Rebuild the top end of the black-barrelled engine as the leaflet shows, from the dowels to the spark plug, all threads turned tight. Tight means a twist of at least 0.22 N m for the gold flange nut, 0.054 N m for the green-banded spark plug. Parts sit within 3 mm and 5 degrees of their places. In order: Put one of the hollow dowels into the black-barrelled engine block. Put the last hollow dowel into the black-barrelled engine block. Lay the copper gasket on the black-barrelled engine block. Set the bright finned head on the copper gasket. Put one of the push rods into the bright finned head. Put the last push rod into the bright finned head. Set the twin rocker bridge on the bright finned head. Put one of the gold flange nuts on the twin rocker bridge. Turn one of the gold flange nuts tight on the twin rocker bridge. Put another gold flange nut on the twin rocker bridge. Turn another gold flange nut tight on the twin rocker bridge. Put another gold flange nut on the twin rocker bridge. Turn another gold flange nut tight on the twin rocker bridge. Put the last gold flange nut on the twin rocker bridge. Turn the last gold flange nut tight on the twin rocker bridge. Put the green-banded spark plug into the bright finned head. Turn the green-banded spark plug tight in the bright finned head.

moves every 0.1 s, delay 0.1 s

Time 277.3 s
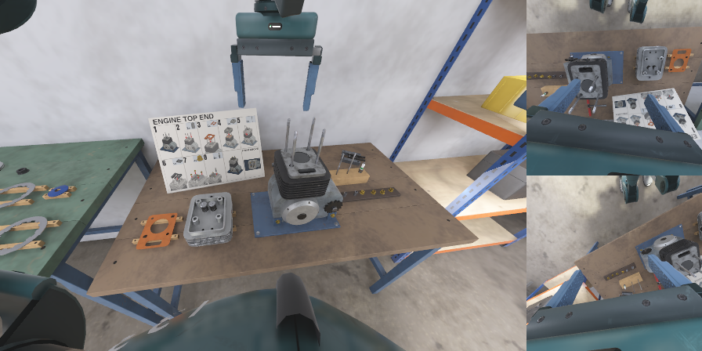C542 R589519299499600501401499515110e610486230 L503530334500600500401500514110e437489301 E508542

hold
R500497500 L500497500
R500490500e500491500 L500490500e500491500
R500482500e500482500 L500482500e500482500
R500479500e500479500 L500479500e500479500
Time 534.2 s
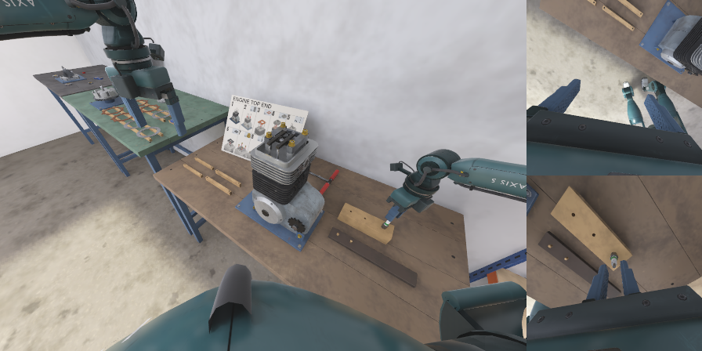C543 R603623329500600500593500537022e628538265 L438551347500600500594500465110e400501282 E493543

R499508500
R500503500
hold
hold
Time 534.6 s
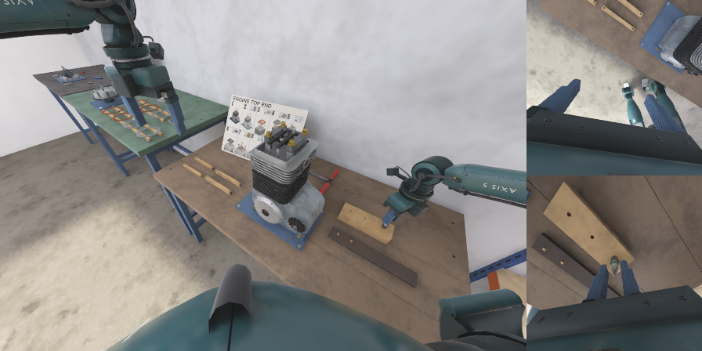C543 R603627329500600500593500537022e627540266 L438550347500600500594500465110e400501282 E493543

R500500500500500500485
hold
hold
hold
hold
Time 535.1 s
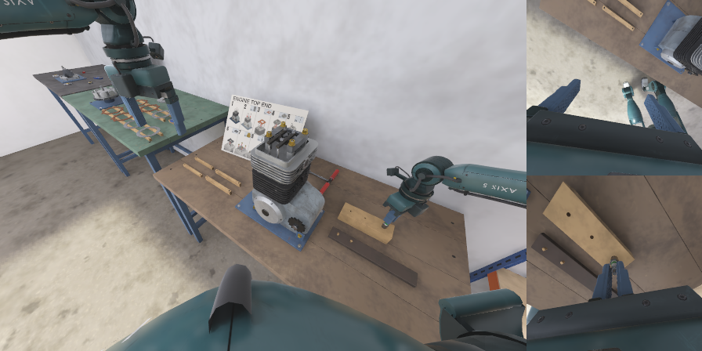C543 R603627329500600500593500537009e627540266 L438551347500600500594500465110e400501282 E493543

hold
R500500500500500500497
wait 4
R500490500
R499479500500498500500
R495467502500490499500
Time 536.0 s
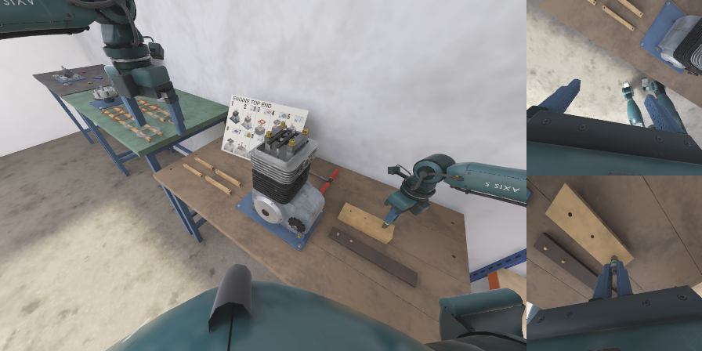C543 R603624329500600500593500537009e628539265 L438551347500600500594500465110e400501282 E493543

R490458505500480499500
R481451510500470500500
R474449514499464500500
R470452515499460499500
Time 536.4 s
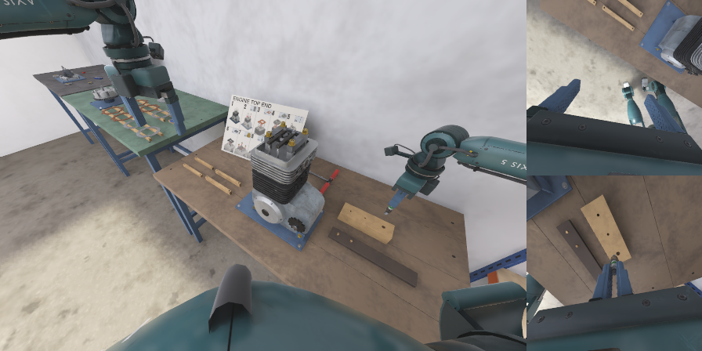C543 R597605332500600501574500567009e628538264 L438550347500600500594500465110e400501282 E493543

R469456516499457499500
R469461516499456500500e486482527
R470465515499456500500e486482524
R471468514500456500500e485485523
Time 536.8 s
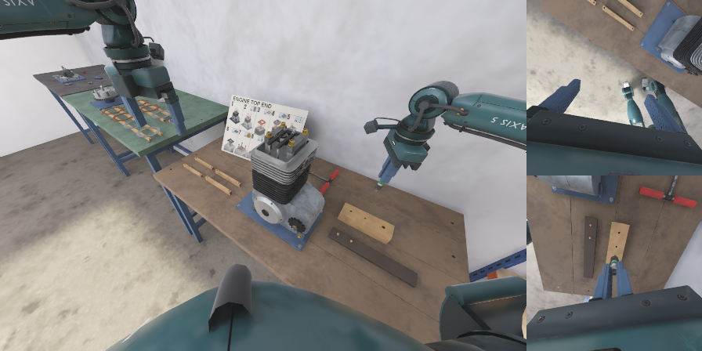C543 R583586340500600500518500598009e623532275 L438551347500600500594500465110e400502282 E493543

R472471514500456500500e483485523
R472472514499456500500
R471473515499456500500
R469474515500456500500
